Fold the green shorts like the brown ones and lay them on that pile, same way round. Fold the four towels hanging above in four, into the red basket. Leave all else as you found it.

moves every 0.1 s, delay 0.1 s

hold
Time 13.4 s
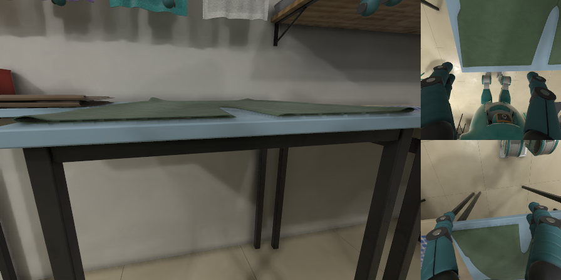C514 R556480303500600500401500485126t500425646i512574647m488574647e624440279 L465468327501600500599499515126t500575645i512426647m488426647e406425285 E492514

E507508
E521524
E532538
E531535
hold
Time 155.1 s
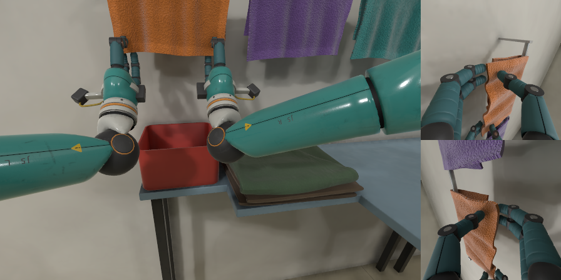C523 R499498372487436575489577563019t500481645i512518646m488516646e563501292 L454497363487436576511423437017t500519645i512485646m488485647e420516260 E492523

Rt500504500i500496500m500496500 Lt500496500i500505500m500505500
Rt500504500i500496500m500495500 Lt500496500i500505500m500505500
Rt500504500i500496500m500495500 Lt500496500i500505500m500505500
Rt500504500i500496500m500495500 Lt500496500i500505500m500505500
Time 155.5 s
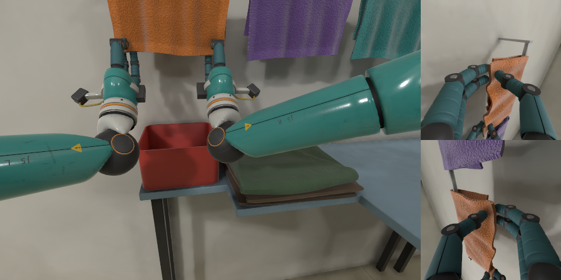C523 R499498372487436575489577563008t500486645i512513646m488511646e563501292 L454497363487436576511423437006t500514645i512491647m488491647e420516260 E492523

Rt500504500i500496500m500495500 Lt500496500i500505500m500505500
Rt500504500i500496500m500495500 Lt500496500i500505500m500505500
Rt500504500i500495500m500495500 Lt500496500i500505500m500506500
Rt500504500i500495500m500495500 Lt500495500i500505500
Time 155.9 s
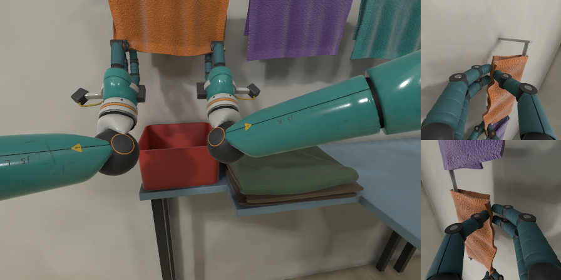C523 R499498372487436575489577563001t500490645i512509646m488507647e563501292 L454497363487436576511423437000t500511646i512495647m488495647e420516260 E492523

Rt500505500i500495500m500494499 Lt500496499
Rt500506500i500494500 Lt500487494i500511495m500511494
Rt500503499i500496499m500496498 Lt500476487i500519490m500520489
Rt500514493i500489495m500487494 Lt500469481i500525485m500526485
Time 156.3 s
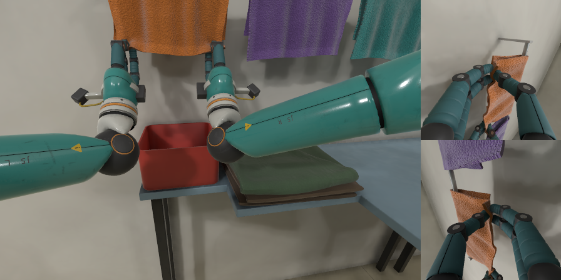C523 R499498372487436575489577563000t500491647i512506648m488506648e563501292 L454497363487436576511423437000t500510646i512497648m488497648e420516260 E492523

Rt500525486i500480490m500478489
Rt500532480i500475486m500472485
hold
Rm500474485
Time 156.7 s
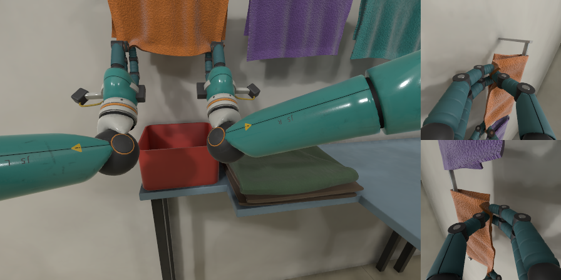C523 R499498372487436575489577563000t500493646i512504647m488503648e563501292 L454497363487436576511423437000t500508645i512498647m488500647e420516260 E492523

hold
hold
hold
hold
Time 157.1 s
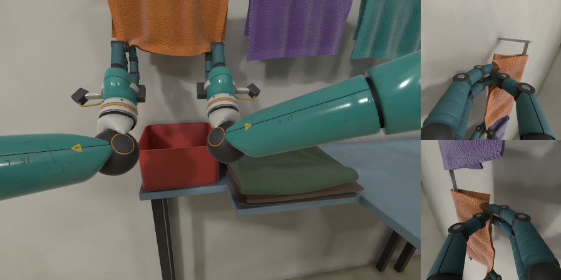C523 R499498372487436575489577563000t500493646i512504647m488503648e563501292 L454497363487436576511423437000t500508645i512498647m488500647e420516260 E492523

hold
hold
hold
hold
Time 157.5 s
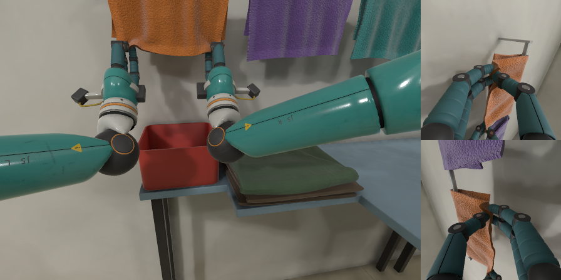C523 R499498372487436575489577563000t500493646i512504647m488503648e563501292 L454497363487436576511423437000t500508645i512498647m488500647e420516260 E492523

hold
hold
hold
hold
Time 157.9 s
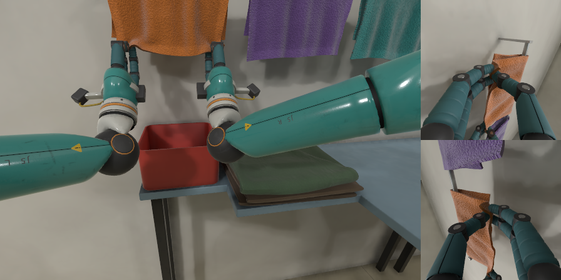C523 R499498372487436575489577563000t500493646i512504647m488503648e563501292 L454497363487436576511423437000t500508645i512498647m488500647e420516260 E492523

hold
hold
hold
hold
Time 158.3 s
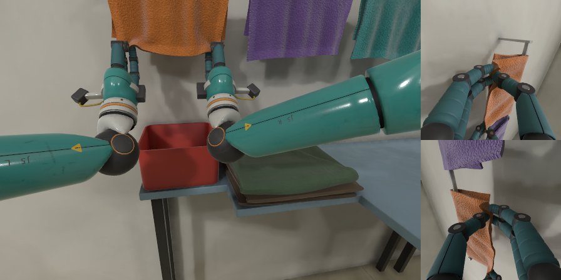C523 R499498372487436575489577563000t500493646i512504647m488503648e563501292 L454497363487436576511423437000t500508645i512498647m488500647e420516260 E492523

hold
R501497495498500500500 L500498496498499500500
R501494490496500500500 L501496491496499499500
R502492486494500500500 L501494487494500499500e483499493
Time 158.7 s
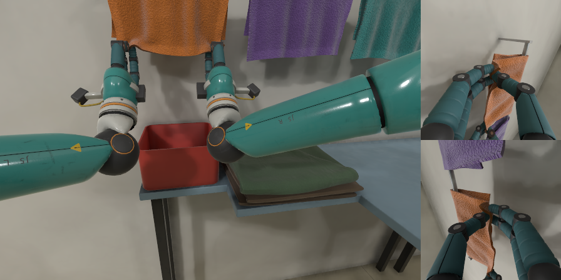C523 R499497370487437577489578562000t500493646i512504647m488503648e566500292 L454496362486437577511422438000t500508645i512498647m488500647e417516259 E492523

R502492485493500499500 L501494486493500499500m500522486
R503491484493500499500 L501492486493500499500
R503490484492500499500 L502492486493500499500
R503489484491500499500 L502490485492500499500
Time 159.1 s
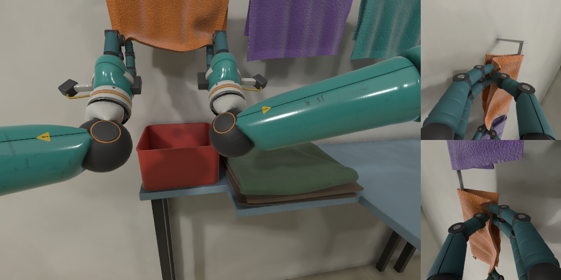C523 R500494365486445582490583554000t500493646i512504647m488503648e573497292 L455494357485445582510416446000t500508645i512498647m488500646e412516256 E492523

R502489484491500498500 L502489484491500498500
R502488484491500498500 L502487484491500498500
R503488484490500499500 L502488485490500498500
R503488485490500499500e512484501 L502487485490500498500
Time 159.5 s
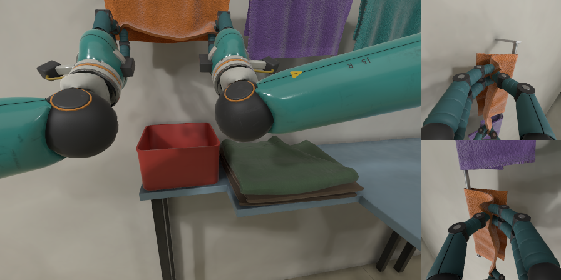C523 R501489357485459590493591541000t500493646i512504647m488503648e582492292 L456489349484459590507409459000t500508645i512498647m488500646e405515253 E492523

R502488485490500499500 L502487485490500498500
R502488485489500499500 L502487485490500498500e492490502
R502488485489499498500 L502488485490500498500
R503489485490499498500 L502488485490500499500
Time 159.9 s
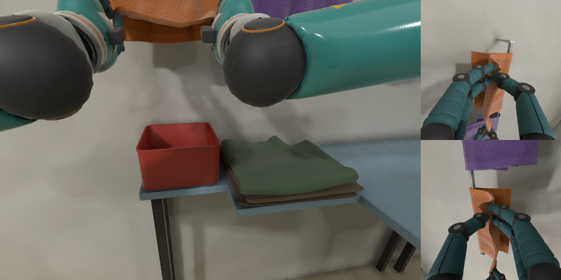C523 R503484350484474595495597525000t500493646i512504647m488503648e587485293 L457484343483474595504403474000t500508645i512498647m488501646e402512253 E492523

R503490486491500499500 L503489486490500499500
R502491487491500499500 L502490488491500498500
R502491488491500499500 L502492489492500498500
R501492489492500499500 L502492489493500499500m500521487
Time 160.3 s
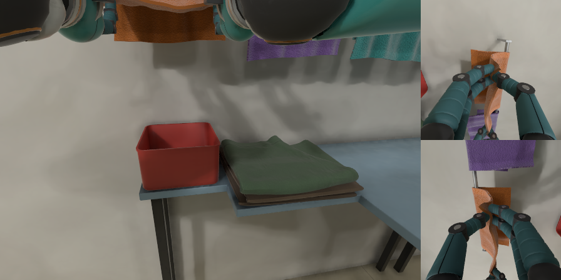C523 R504480344483488598498599511000t500493646i512504647m488503648e589480293 L458480337483488598502401488000t500508645i512498647m488501646e402508255 E492523

R501493490493500499500 L503493490493500499500
R501494492494500499500 L502494492493500499500
R501496493495500499500 L501495494495500499500
L501497496497500499500
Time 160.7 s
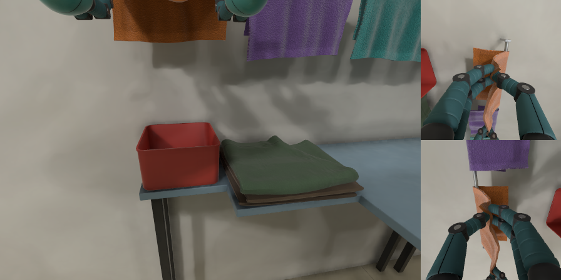C523 R505478341483497599499600503000t500493646i512504647m488503648e589477293 L459478333483498598501400498000t500508645i512498647m488501646e402506257 E492523

R500499499
L500500500
hold
hold
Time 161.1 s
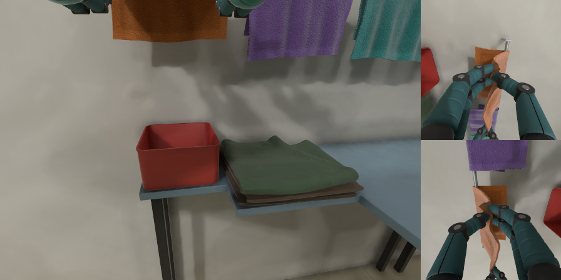C523 R505478340483500599500600500000t500493646i512504647m488503648e589476293 L459477332483500598500400500000t500508645i512498647m488501646e403506257 E492523

hold
R501498497498500500500 L500498497498500500500
R502496494496500500500 L501497494496500500500
R503494491494500499500 L502494491495500499500
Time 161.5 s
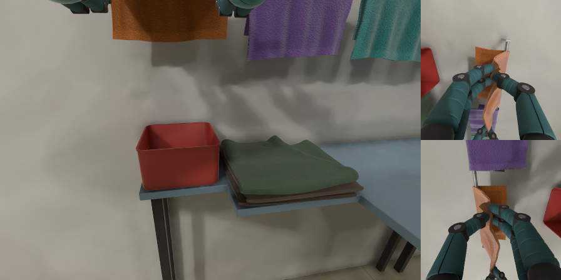C523 R505477339483501599500600499000t500493646i512504647m488503648e589476293 L459477331483501598500400501000t500508645i512498647m488501646e403505258 E492523

R503495490493500499500 L502494489494500499500
R502494488493500499500 L502494488493501499500
R502495486492500499500 L502495487492501499500
R503495486492500499500 L502495486492500499500
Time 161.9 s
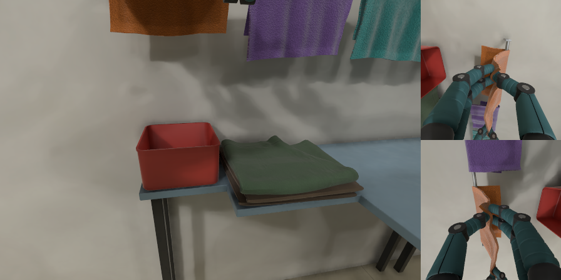C523 R506475335483510598501599490000t500493646i512504647m488503648e589473293 L460475327483510598499401510000t500508645i512498647m488501646e404503260 E492523

R503495486492500499500 L502495485492500499500
R503495486491500499500 L502496486492500498500
R503496486492500499500 L503496486492500498500e507489508
R503497487493500499500 L506496488493501499500e496469509
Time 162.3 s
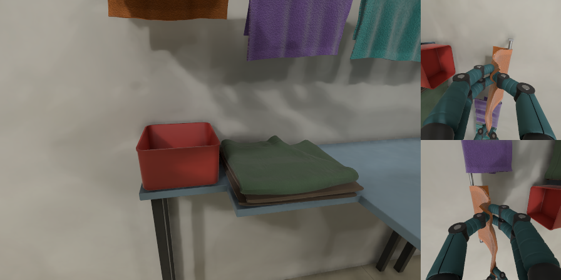C523 R508473329484523596503597478000t500493646i512504647m488503648e589469293 L461473321484522596497402522000t500507645i512498647m488501646e407500263 E492523

R502497488493500499500 L505497488493501499500e485451506
R501498490494500499500 L501499490494500499500e487458503
R501499491495500499500 L500499492495500499500e494474501
L500500496e498489501
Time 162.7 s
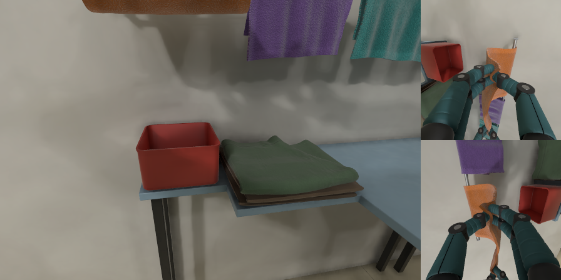C523 R509472323484533593505594467000t500493646i512504647m488503648e588466293 L462472315484532593495405532000t500507645i512498647m488501646e403482266 E492523

L500499499499500500500e500496500
R500500500 L500500500
hold
hold
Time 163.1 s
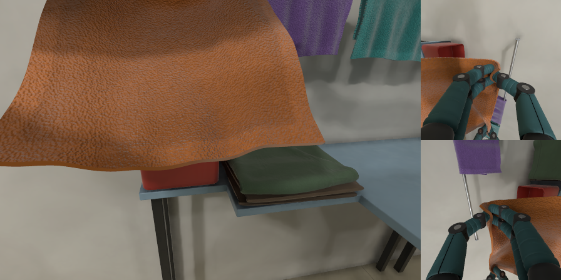C523 R509472322485534593505594466000t500493646i512504647m488503648e588466293 L462472314484534593495406533000t500507645i512498647m488501646e403481266 E492523

hold
hold
hold
hold
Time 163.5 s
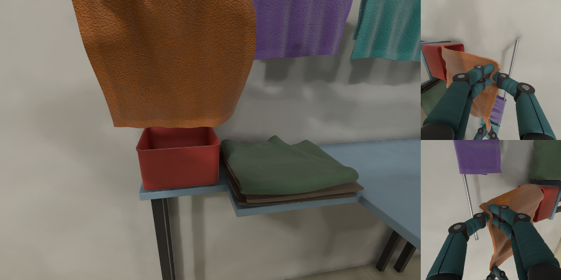C523 R509472322485534593505594466000t500493646i512504647m488503648e588466293 L462472314484534593495406533000t500507645i512498647m488501646e403481266 E492523

hold
hold
hold
hold
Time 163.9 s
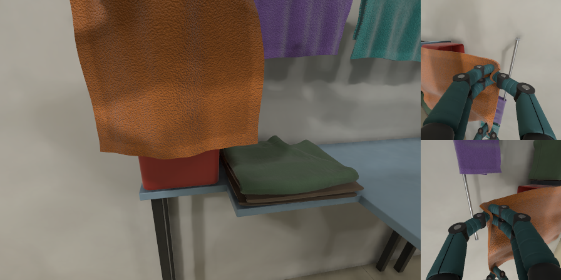C523 R509472322485534593505594466000t500493646i512504647m488503648e588466293 L462472314484534593495406533000t500507645i512498647m488501646e403481266 E492523

hold
hold
hold
hold
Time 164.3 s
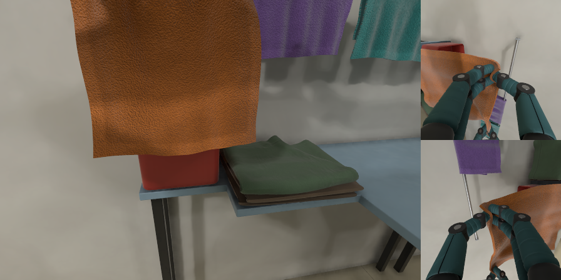C523 R509472322485534593505594466000t500493646i512504647m488503648e588466293 L462472314484534593495406533000t500507645i512498647m488501646e403481266 E492523

hold
hold
hold
hold
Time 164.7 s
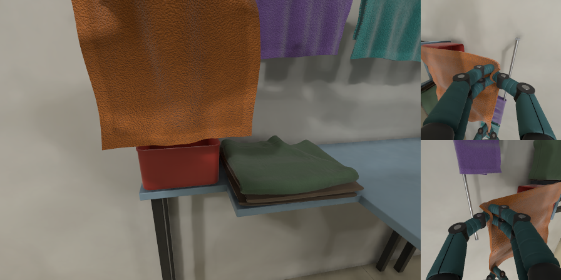C523 R509472322485534593505594466000t500493646i512504647m488503648e588466293 L462472314484534593495406533000t500507645i512498647m488501646e403481266 E492523

hold
hold
hold
hold
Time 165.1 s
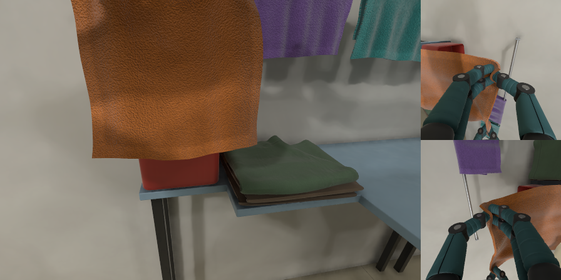C523 R509472322485534593505594466000t500493646i512504647m488503648e588466293 L462472314484534593495406533000t500507645i512498647m488501646e403481266 E492523

hold
hold
hold
hold
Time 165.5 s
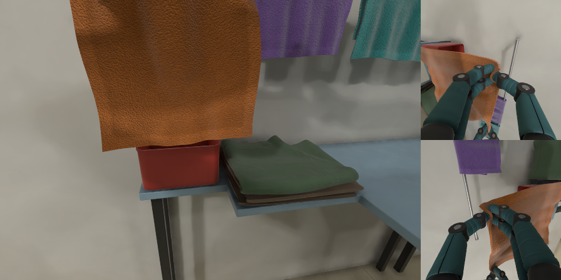C523 R509472322485534593505594466000t500493646i512504647m488503648e588466293 L462472314484534593495406533000t500507645i512498647m488501646e403481266 E492523

hold
hold
hold
hold
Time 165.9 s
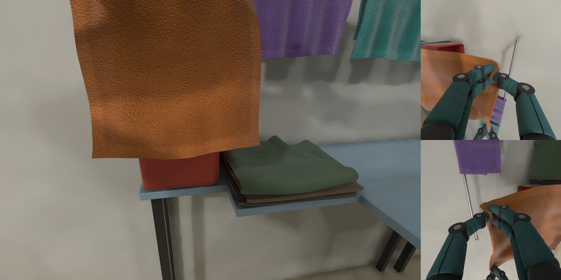C523 R509472322485534593505594466000t500493646i512504647m488503648e588466293 L462472314484534593495406533000t500507645i512498647m488501646e403481266 E492523

hold
B500496500
B499491500
B499485500
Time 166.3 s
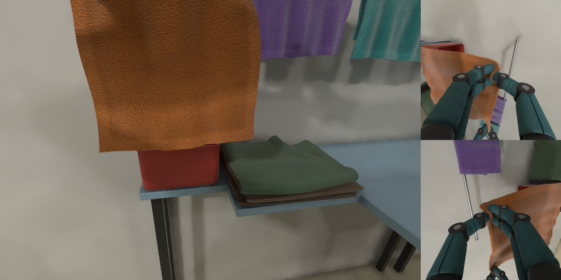C523 R509472322485534593505594466000t500493646i512504647m488503648e589466293 L462472314484534593494406533000t500507645i512498647m488501646e404481266 E492523

B499479500
B499474501
B498470501
B498468500
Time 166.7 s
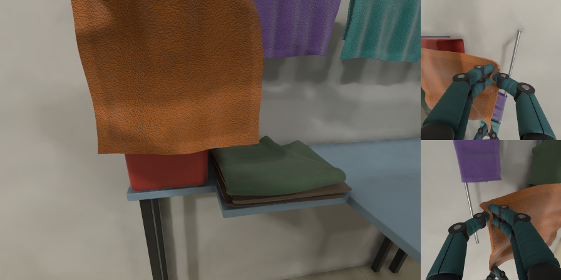C523 R509472322485534593505594466000t500493646i512504647m488503648e588466293 L462472314484534593494406533000t500507645i512498647m488501646e403481266 E492523

B498466500
B498465501
B498465501
B498467500
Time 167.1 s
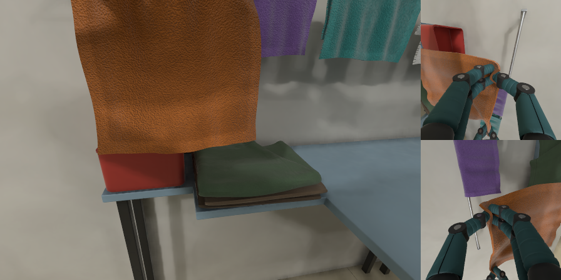C523 R509472322485534593505594466000t500493646i512504647m488503648e587466293 L462472314484534593495406533000t500507645i512498647m488501646e403481266 E492523

B498469500
B499473500
B499477500
B499482500
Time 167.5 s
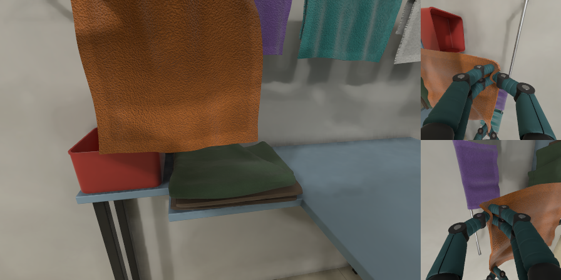C523 R509472322484534593505594466000t500493646i512504647m488503648e587466293 L462472314484534593495406533000t500507645i512498647m488501646e403481266 E491523

B499487501
B500493501
hold
hold
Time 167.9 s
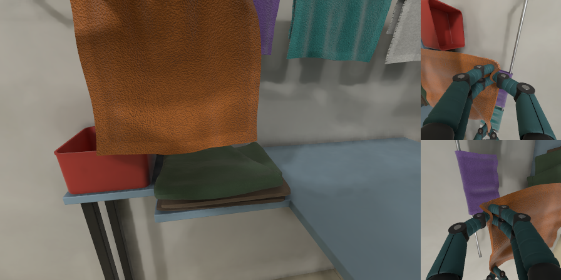C523 R509472322484534593505594466000t500493646i512504647m488503648e587466293 L462472314484534593495406533000t500507645i512498647m488501646e403481266 E491523

B499499500
B499497500
B500496500
B500495500
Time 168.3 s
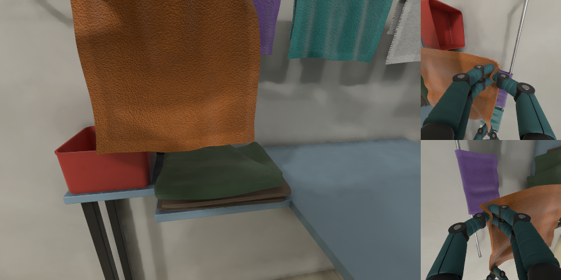C523 R509472322485534593505594466000t500493646i512504647m488503648e588466294 L462472314484534593495406533000t500507645i512498647m488501646e403481266 E492523

B500494500
B500494500
B499493500
B499492500
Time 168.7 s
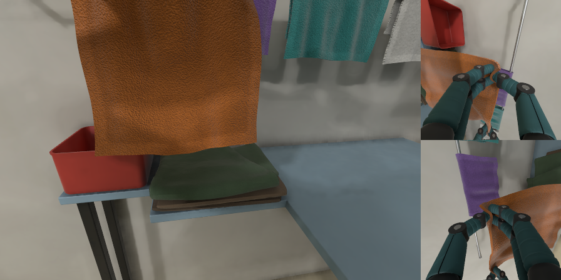C523 R509472322485534593505594466000t500493646i512504647m488503648e588466293 L462472314484534593494406533000t500507645i512498647m488501646e404481266 E492523

B500492500
B500491500
B499491500
B499490500
